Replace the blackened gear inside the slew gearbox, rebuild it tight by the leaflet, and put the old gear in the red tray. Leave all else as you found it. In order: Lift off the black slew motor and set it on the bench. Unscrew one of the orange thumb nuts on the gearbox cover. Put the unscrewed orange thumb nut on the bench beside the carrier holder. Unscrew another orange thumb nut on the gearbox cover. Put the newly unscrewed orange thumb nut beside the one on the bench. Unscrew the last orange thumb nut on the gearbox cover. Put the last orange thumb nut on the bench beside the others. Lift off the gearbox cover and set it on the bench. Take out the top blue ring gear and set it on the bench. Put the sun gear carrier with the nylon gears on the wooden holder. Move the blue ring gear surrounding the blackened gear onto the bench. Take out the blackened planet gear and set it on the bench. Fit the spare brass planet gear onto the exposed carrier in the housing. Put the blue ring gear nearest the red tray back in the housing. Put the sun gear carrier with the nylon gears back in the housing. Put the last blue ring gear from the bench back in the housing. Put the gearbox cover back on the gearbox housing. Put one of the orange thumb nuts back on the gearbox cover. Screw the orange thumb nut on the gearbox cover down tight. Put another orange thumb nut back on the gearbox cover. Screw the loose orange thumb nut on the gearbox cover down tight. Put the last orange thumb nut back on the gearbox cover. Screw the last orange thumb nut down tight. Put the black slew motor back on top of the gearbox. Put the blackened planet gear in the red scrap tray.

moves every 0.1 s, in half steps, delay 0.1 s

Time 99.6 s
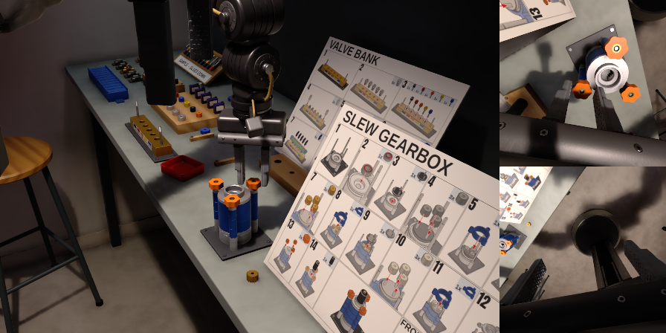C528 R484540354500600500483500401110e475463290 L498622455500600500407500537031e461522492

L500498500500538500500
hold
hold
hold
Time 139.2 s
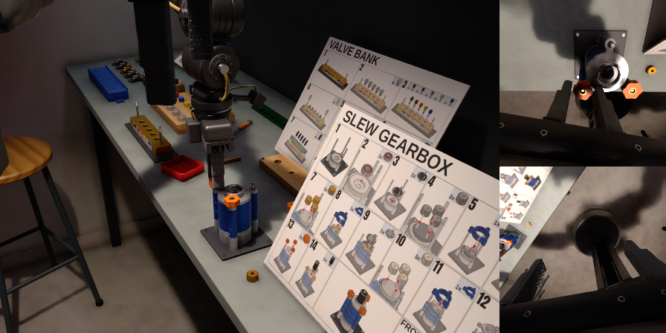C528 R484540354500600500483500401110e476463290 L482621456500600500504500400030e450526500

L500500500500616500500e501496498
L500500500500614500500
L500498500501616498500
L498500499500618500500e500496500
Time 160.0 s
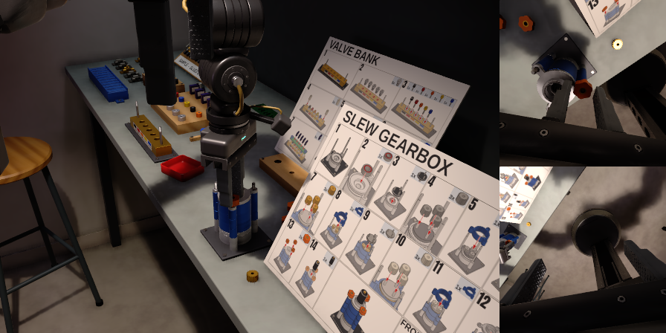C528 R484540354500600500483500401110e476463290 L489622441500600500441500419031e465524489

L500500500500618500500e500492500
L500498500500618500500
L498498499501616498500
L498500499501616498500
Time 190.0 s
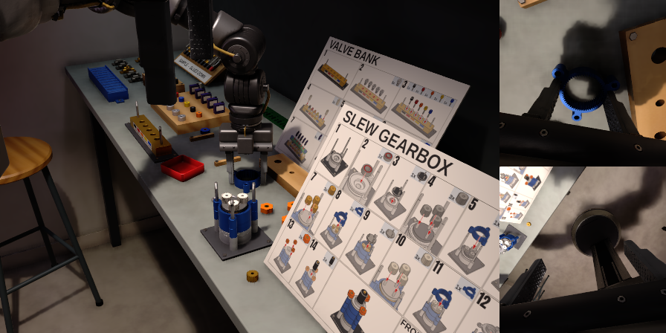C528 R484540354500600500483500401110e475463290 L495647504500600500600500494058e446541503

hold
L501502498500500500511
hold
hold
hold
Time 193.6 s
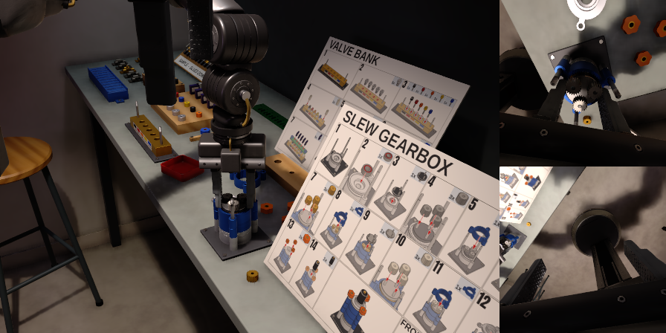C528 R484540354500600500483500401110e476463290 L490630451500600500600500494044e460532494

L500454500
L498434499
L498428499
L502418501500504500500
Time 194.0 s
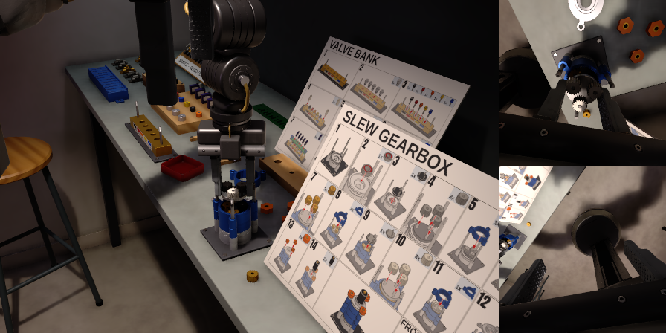C528 R484540354500600500483500401110e476463290 L490621451500600500600500494044e457525496

L506418508500510500500e483440499
L528454532500514500500e488458498
L550496555500516500500e496488499
L561532570502516501500
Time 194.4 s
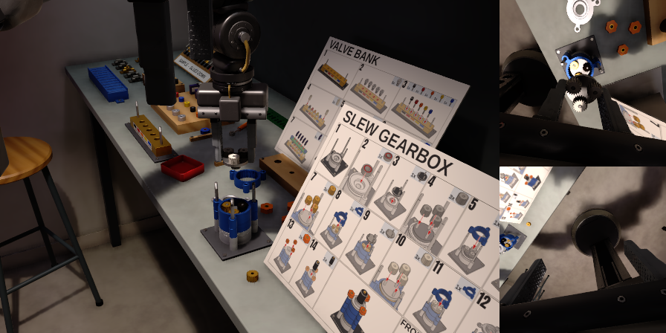C528 R484540354500600500483500401110e476463290 L494608455500600500599500486044e454518496

L566548571500516500500
L566556571500514500500
L564554570501514498500
L563554571503514497500
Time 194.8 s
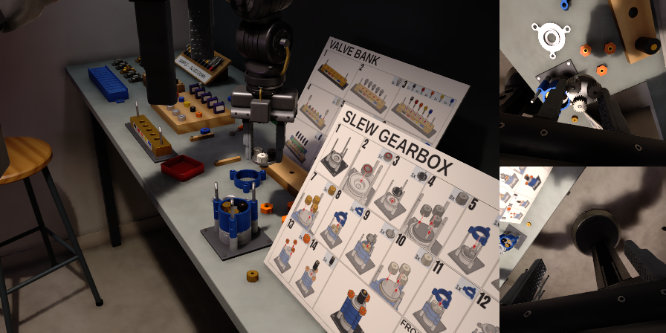C528 R484540354500600500483500401110e475463290 L507618470499600499597501476044e459523494

L563554568503514497500
L564556570501514498500e542548472
L563554568501514498500
L552550557501512498500e541550467
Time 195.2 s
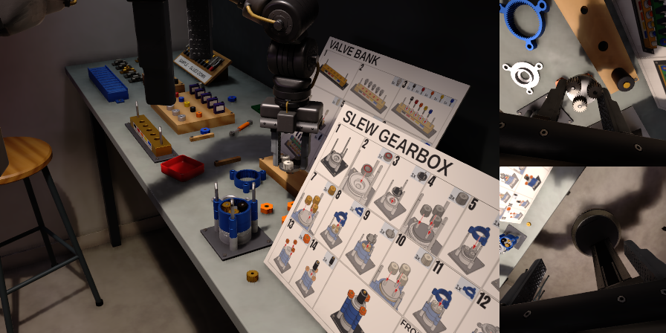C528 R484540354500600500483500401110e475463290 L520629484499600499594500466044e467532488

L538540542501510498500e534548472
L520524522501506498500e518530481
hold
L500500500
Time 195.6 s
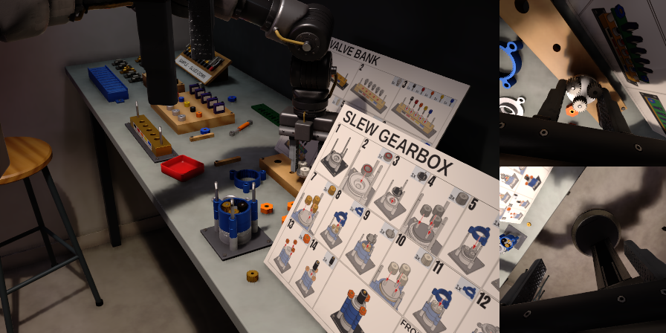C528 R484540354500600500483500401110e475463290 L527636492500600500592500460044e472538484

hold
L500502500
L498510499
L498518499
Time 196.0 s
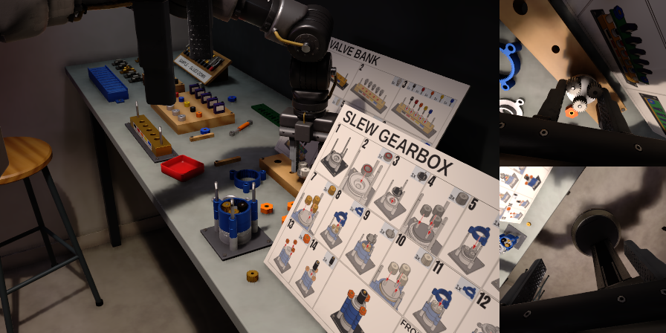C528 R484540354500600500483500401110e475463290 L527636492500600500592500460044e472539484

L498522499
L500522500
L500518500
L498514499
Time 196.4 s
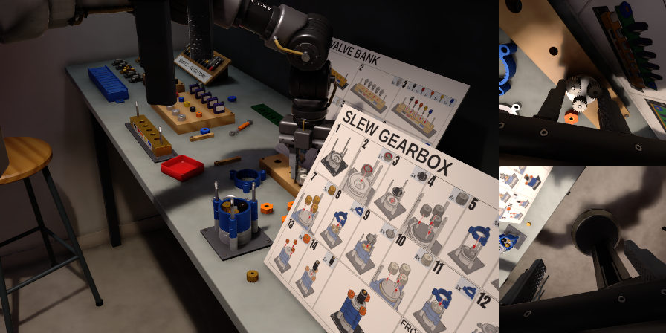C528 R484540354500600500483500401110e475463290 L526641492500600500592500460044e473542483

L498508499
hold
hold
L500502500500500500512
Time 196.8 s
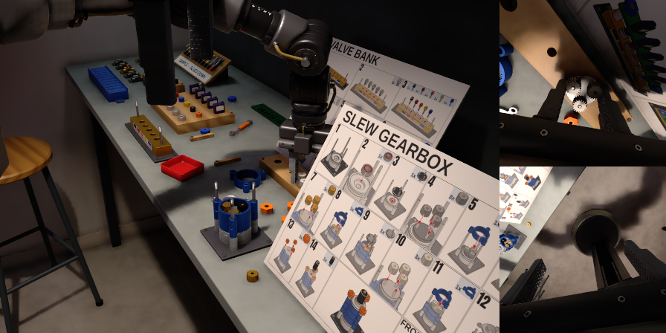C528 R484540354500600500483500401110e475463290 L526642492500600500592500460044e473543483

hold
hold
hold
L500486500
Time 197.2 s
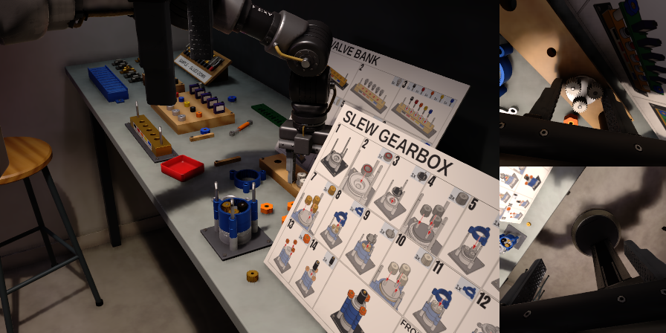C528 R484540354500600500483500401110e475463290 L526643492500600500592500460056e473543483

L500464500
L495440493500496500500
L486422486500490500500
L469424469500486500513
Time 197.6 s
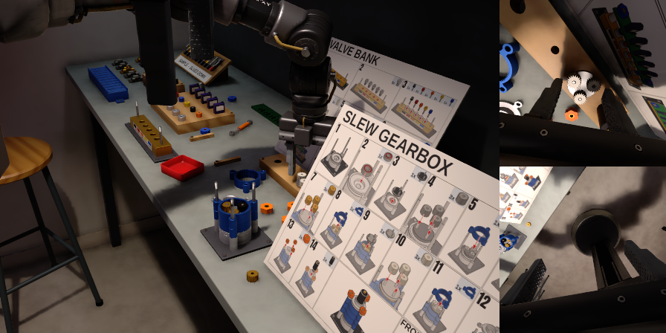C528 R484540354500600500483500401110e475463290 L526634491500600500593500462056e469536486

L450444445500484500500
L434462426499484502500
L429472419499484502500e460480529
L428474418499486502500
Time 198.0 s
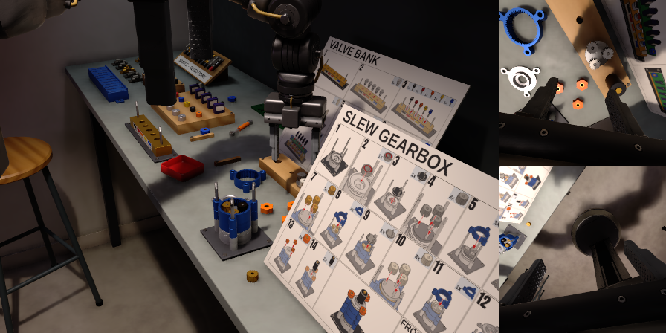C528 R484540354500600500483500401110e476463290 L515623479501600500596499473069e460530494

L429476419499486502500
L428476418499484502500e481480510
L429476419499484502500e492470501
L431486424499484502500
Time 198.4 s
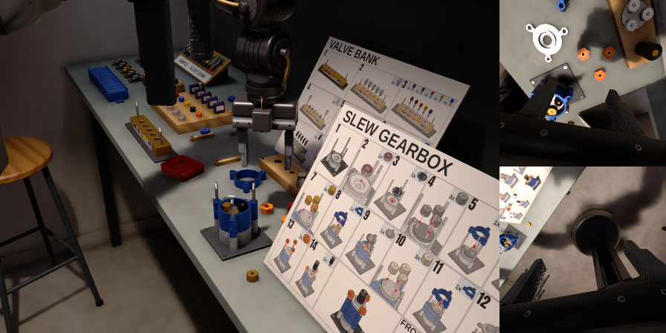C528 R484540354500600500483500401110e475463290 L501618463501600500599499484069e455526497

L436504430500484503500
L454528449500486503500
L478550473499492502500
L494562492
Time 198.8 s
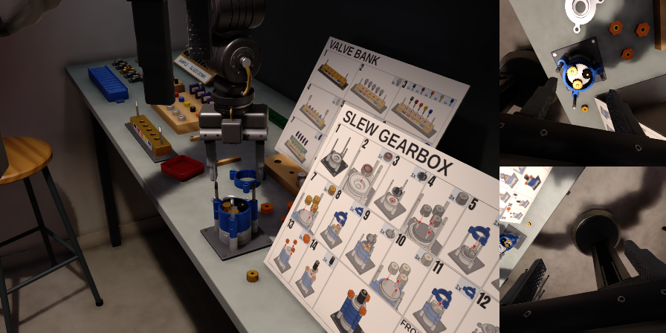C528 R484540354500600500483500401110e475463290 L490620451501600501600499494069e458528495

L500566500
L500554500
L498542499
L501524498500502500495
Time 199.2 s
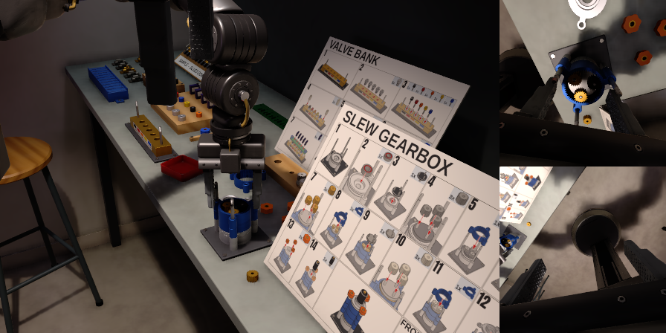C528 R484540354500600500483500401110e475463290 L490632450500600500600500494069e460535494

L500510500500500500500
hold
L498498499500498500495
L500498500500500500500
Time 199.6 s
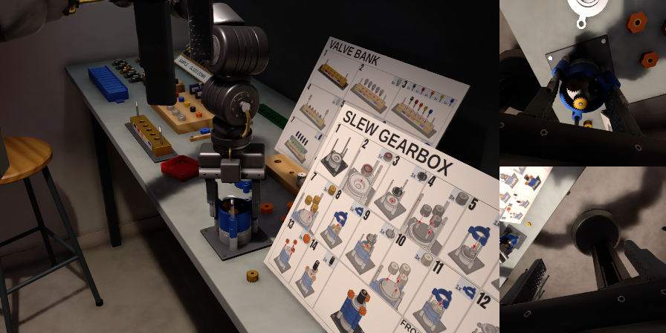C528 R484540354500600500483500401110e475463290 L490635450500600500600500494059e460536494

L500500500500500500495
L500500500
L500500500500500500495
hold
L500500500500500500504
hold
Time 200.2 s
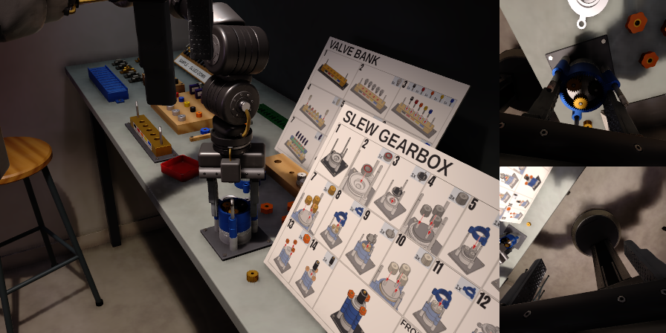C528 R484540354500600500483500401110e475463290 L490635450500600500600500494058e460536494

hold
L498476499
L498450499
L500432500
L500426500500502500500
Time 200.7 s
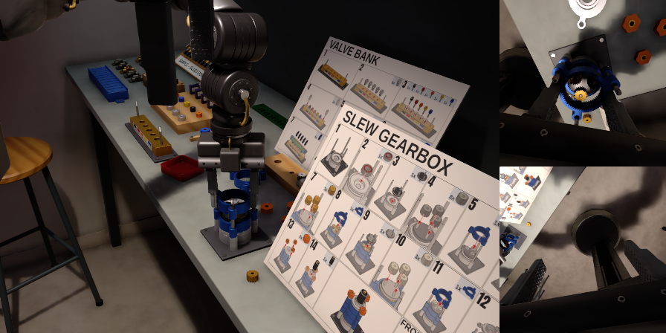C528 R484540354500600500483500401110e475463290 L490626450500600500600500494058e458532495

L499414502500512500500e485440506
L492412509502522501500e478430508
L475446536502534501500e454462524
L455490566499540502500e423502542
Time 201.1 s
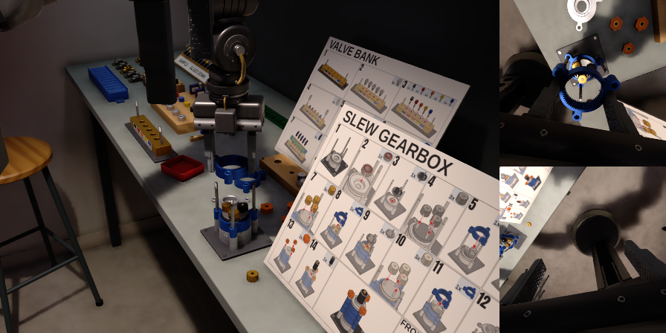C528 R484540354500600500483500401110e476463290 L488611453501600501598500480058e453521498

L445524587499540502500
L444540591500536500500
L442548590501536498500
L443548586501536498500
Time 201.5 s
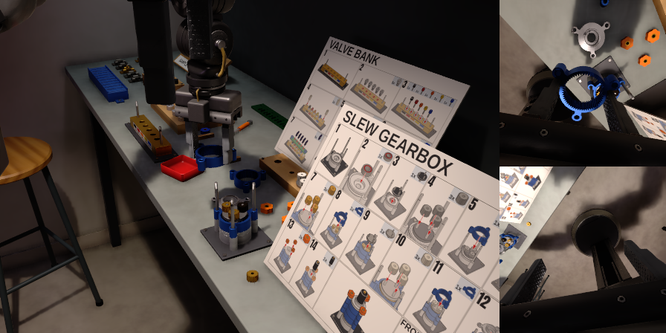C528 R484540355500600500483500401110e476463290 L476618472500600499589499454058e432528508

L443548583503534500500
L446550583502534501500
L454566571500536500500
L466582553501538498500
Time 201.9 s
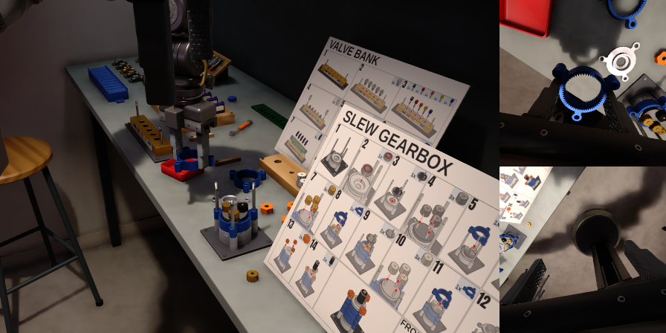C528 R484540354500600500483500401110e476463290 L465629488500600499574500433058e416536512

L481590529501534498500
L495582509501528498500e519522496
L501560498e522522495
L503536497
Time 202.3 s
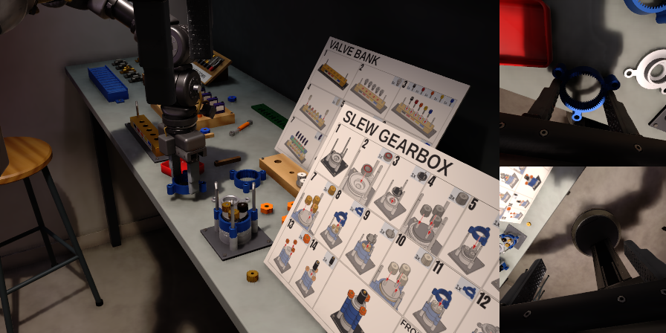C528 R484540354500600500483500401110e475463290 L462646492500600500560500420058e417540511

hold
hold
hold
L500502500
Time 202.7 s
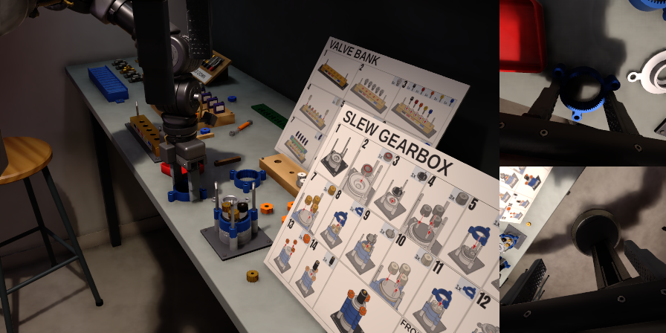C528 R484540354500600500483500401110e475463290 L463648492500600500560500420058e418541511

L500504500500502500511
hold
L500504500500500500500
hold
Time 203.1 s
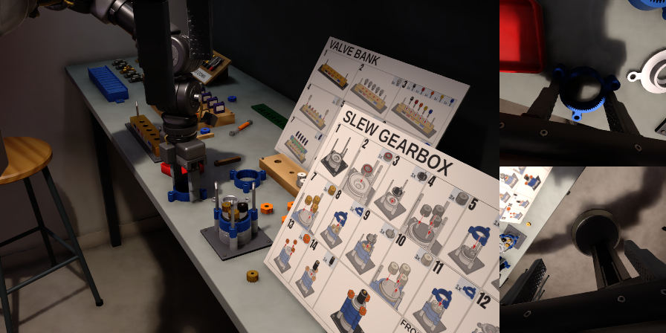C528 R484540354500600500483500401110e475463290 L463648492500600500560500420069e418541511

L500496500
L498474499
L500448497
L501422498500504500500
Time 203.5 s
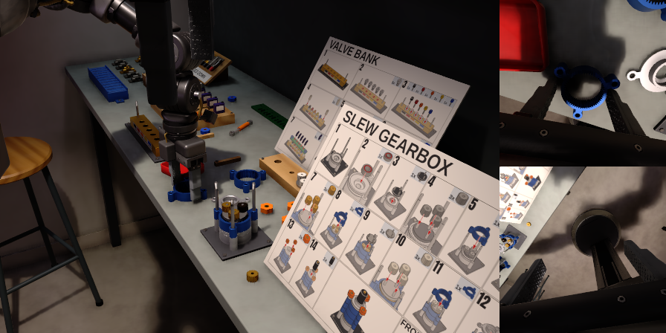C528 R484540354500600500483500401110e475463290 L463643492500600500560500420069e416540511

L503408497500506500496
L515408479500508500500
L532418456499508502500
L551442436500508503496
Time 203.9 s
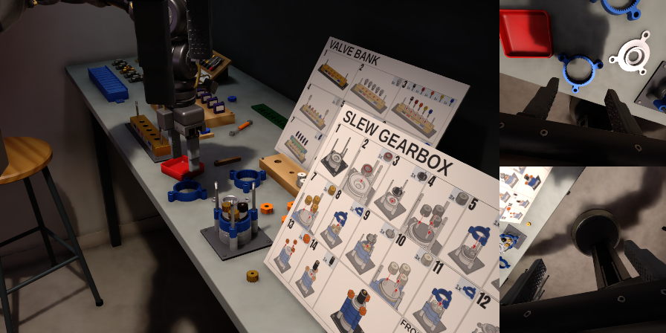C528 R484540354500600500483500401110e475463290 L465625488501600500556499417065e414536512

L564464421502508501500e598472483
L569476412502508501496e613470475
L569476412500508500500e613462465
L566478412499508502496e607460460
